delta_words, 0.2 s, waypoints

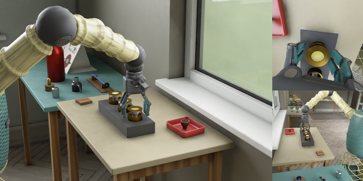R -10 666 1674, 0 100 -1, -97 0 -24, 80. Camera 746, 0 32 95, 100 1 0

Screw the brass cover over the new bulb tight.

R up 3 tipaway 0 open 1
